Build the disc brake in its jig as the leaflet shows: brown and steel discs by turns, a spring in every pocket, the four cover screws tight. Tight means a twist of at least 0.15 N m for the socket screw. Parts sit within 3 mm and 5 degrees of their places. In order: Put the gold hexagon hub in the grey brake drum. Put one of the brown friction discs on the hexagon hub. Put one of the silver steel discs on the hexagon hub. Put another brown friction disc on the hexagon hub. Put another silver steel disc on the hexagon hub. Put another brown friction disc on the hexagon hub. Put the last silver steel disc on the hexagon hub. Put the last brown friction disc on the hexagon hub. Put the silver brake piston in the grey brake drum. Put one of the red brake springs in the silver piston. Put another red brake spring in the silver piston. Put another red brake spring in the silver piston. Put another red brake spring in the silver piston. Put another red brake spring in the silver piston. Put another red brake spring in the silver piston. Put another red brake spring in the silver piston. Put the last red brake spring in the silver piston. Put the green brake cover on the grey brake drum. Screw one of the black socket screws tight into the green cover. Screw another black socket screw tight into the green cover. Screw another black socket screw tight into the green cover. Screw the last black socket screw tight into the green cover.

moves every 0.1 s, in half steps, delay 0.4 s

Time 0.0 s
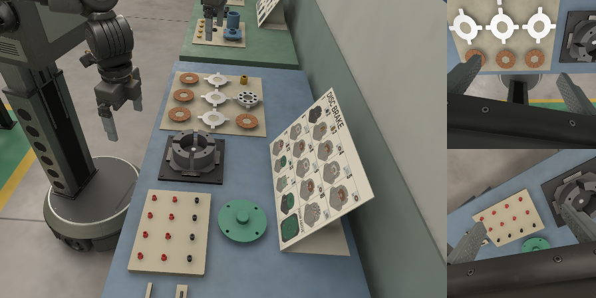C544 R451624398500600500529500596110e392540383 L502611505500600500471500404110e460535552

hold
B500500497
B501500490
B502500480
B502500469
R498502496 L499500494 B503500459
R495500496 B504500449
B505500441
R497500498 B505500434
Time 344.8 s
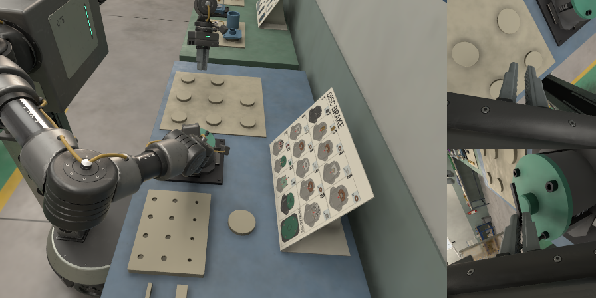C544 R488663430491553584516584449005e451600329 L492648508498590456425470441012e466575592

R498504499
hold
hold
R500500500
hold
hold
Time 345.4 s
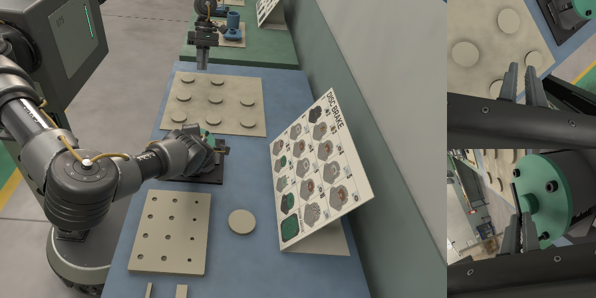C544 R488663430491553584516584448005e451600329 L492648508498590456425470441012e466575592

R500500497500506500500
R501502496500514500500
R502502491500524500500
R503500487500530500500
R502500484500534500500
R502500481499534502500
R500500480499534502500e467502474
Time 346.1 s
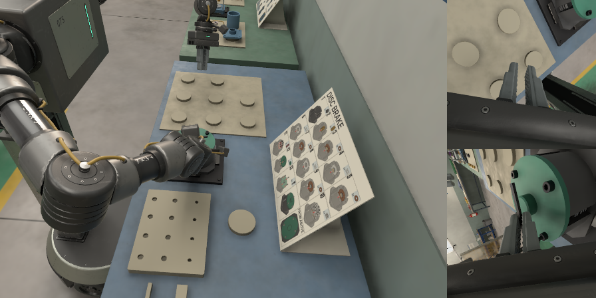C544 R488663430495553584513584448005e450601328 L492648508498590456425469441012e466575592

R500500480500530503500
R498500483500520503500
hold
hold
hold
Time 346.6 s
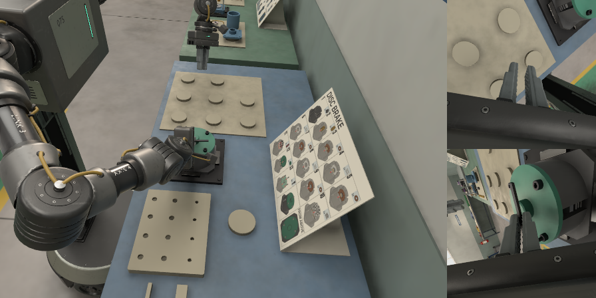C544 R489663427518553583500584446005e441604321 L492648508498590456425469441012e465575592

hold
R498500499499490502500
R499494504499482502500
R498472503500484500500
R497444500500494500500
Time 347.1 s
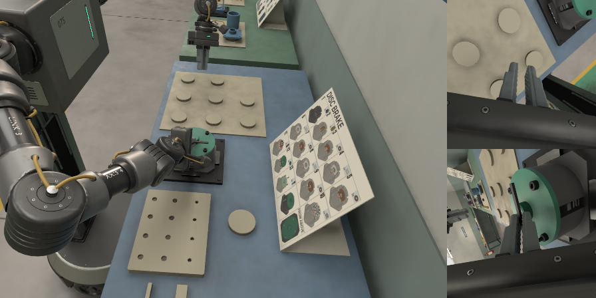C544 R489663427525553581496584447005e439604320 L492648508498590456425469441012e465576592

R498432486494508501500
R500440467486524502500
R504470430474552508500
R505498392462576513500e467442474
R500518369457592523500e491430493
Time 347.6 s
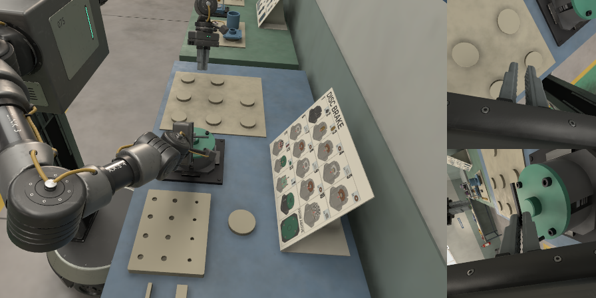C544 R489657427518553583499584446005e441601320 L492648507498590456425469441012e466576592

R497520364458596531500
R493520365463598537500
R490518363468598541500
R487516363476598547500e546424545
R481516364484600551500e530436536
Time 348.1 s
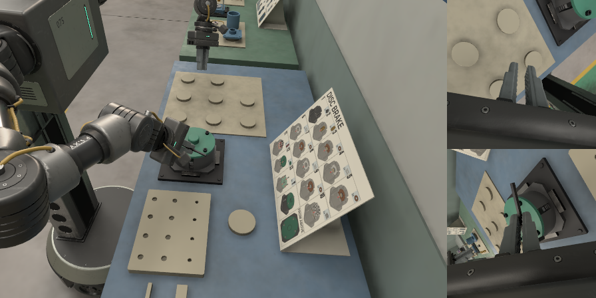C544 R489653404547575546457565438005e434588315 L492648507498590456425470441012e466576592

R476514368494600554500e508450519
R474514374502602552500e493472502
R475512379514602551500e476498482
R475512385522600547500e473516476
R478512392529598540500
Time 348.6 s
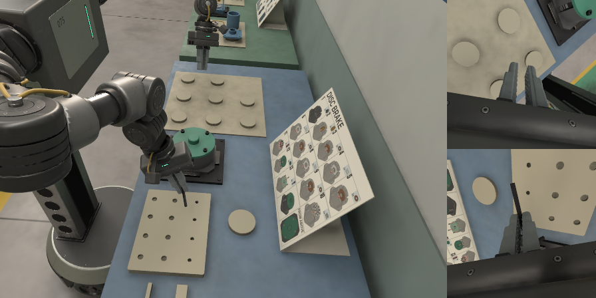C544 R485657371529596494405528490005e443570323 L492648508498590456425469441012e466576592

R481512394536602535500e466528471
R485508395542602527500e468530473
R493510398542598520500e471536475
R497526406542590515500e482554478 L500500500
R498548418537578511500e500566490
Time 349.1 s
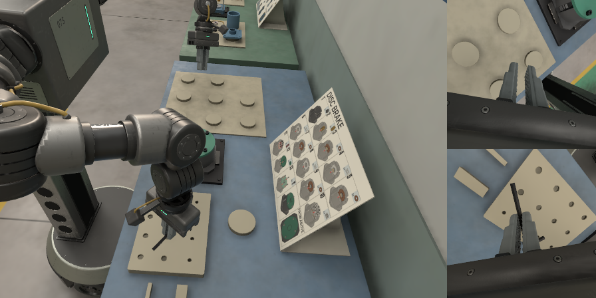C544 R480660342484599507429484569005e438569319 L492648508498590456425469441012e465576592

R499576446524548508500e522572507
R499600472511520509500
R499604494503500510500
R500594500500494510500
R499566502
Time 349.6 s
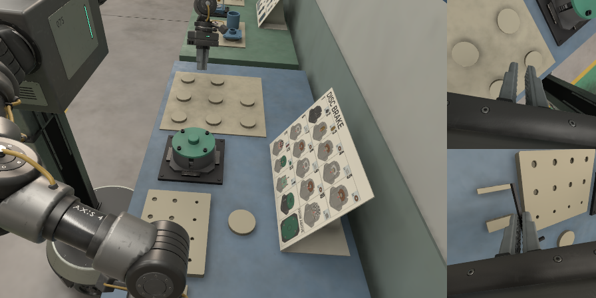C544 R478667319492585551498448586005e433581315 L492648507498590456425470441012e466576592

R497542500
R498518499
hold
R500502500
hold
